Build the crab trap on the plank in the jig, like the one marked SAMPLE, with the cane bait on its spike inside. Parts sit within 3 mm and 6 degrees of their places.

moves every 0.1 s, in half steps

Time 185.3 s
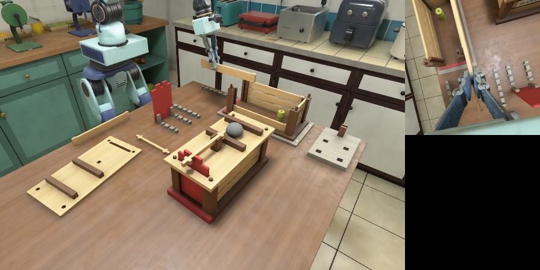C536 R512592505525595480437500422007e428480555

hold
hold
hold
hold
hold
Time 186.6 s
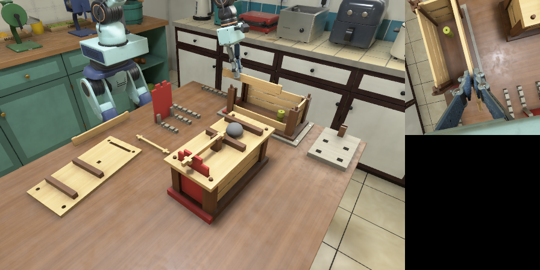C536 R537597491524595481437500422007e447500544

R561530465
R541532477
R521528488
R510522496
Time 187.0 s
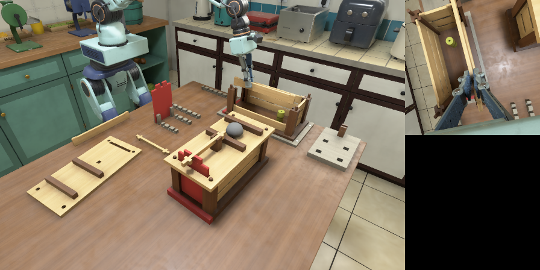C536 R546604486524595481437500422007e455514539

R501512499
R500504500
hold
R500498500
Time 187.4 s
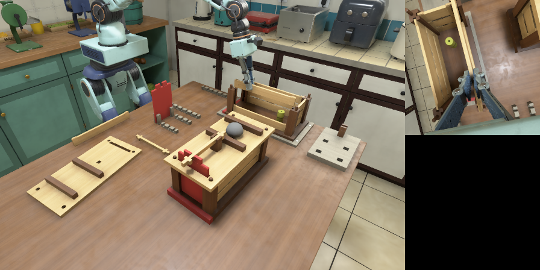C536 R547606486525595480437500422007e455514539

hold
R500504500501500501500
R501508499
R501512499
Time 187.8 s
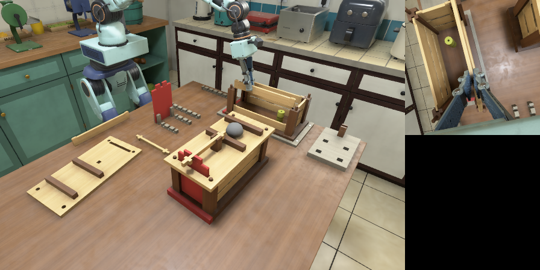C536 R547607485524595481437500422007e456516539

R500514500
R499518501
R500522500
R500532500
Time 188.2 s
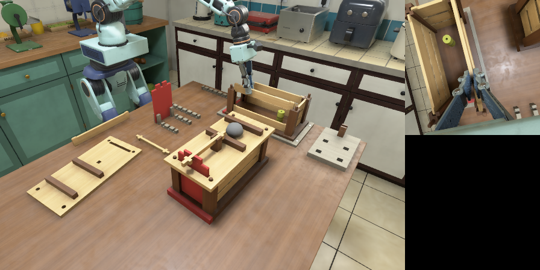C536 R547611485524595481437500422007e456517539

R500542500
R500548500
R500550500
R500544500
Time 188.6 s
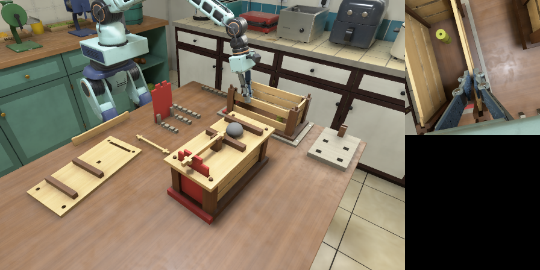C536 R547622485524595481437500422007e458522538

R500538500
R500528500
R500518500
R500508500
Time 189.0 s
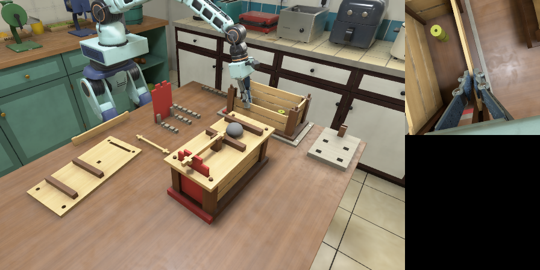C536 R547627485525595481437500422007e459525537

hold
hold
R500504500500500500514
hold
hold
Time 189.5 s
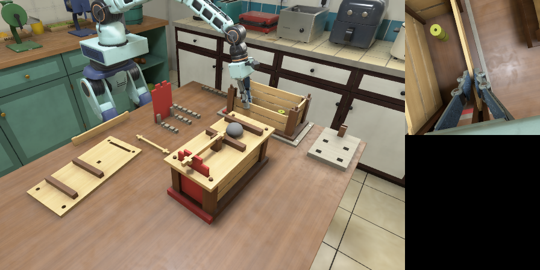C536 R547628485524595481437500422015e459525537

hold
hold
R500498500
hold
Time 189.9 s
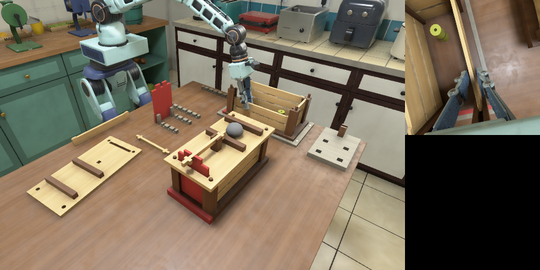C536 R547628485525595481437500422021e459525537

hold
hold
R500480500
R497458500500500500509
R483436500500502500500
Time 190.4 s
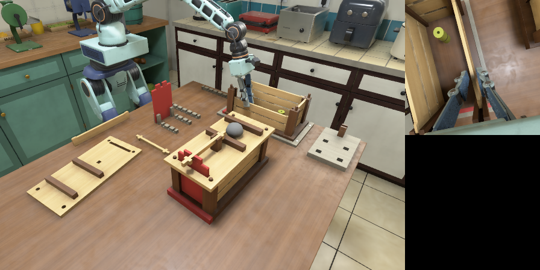C536 R547623485525595481437500422022e458522538

R465428498501506501500
R438430493501514501500
R415442493501520501500
R401454493500524500500
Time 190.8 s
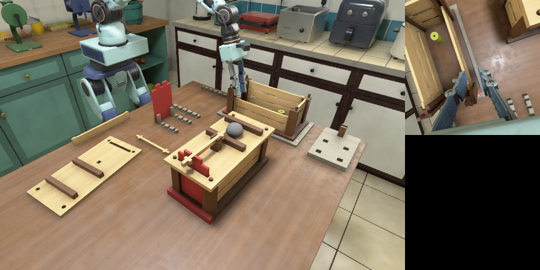C536 R537610485523595479432501427030e450505541

R395466493500528503500
R394474491500532503500
R393478490501536501500
R391480491501540501500
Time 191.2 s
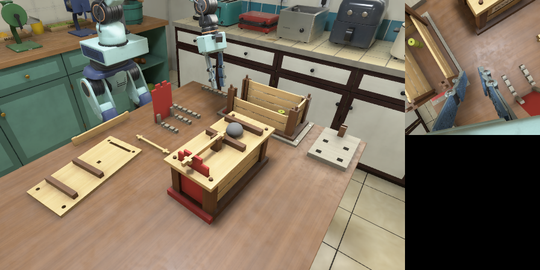C536 R511602483518595474416501446030e439490547

R391484491500540503500
R391484491501542504500
R393484490501542504500
R393484490500542503500
